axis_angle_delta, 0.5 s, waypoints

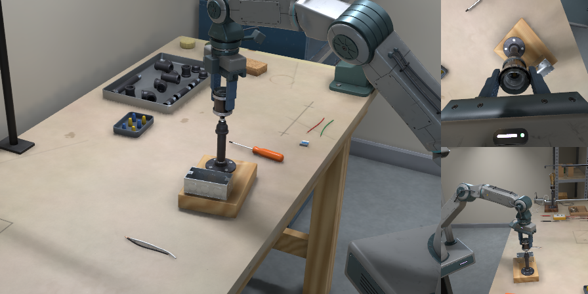R 554 362 219, -1 1 -100, -97 -24 1, 50. Camera -860 886 920, 82 -30 -48, -33 -94 3

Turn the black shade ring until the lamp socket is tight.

position: 0.0 -0.1 0.0; rotation: -0.01 0.01 -1.00 63.1; gripper: 4.8
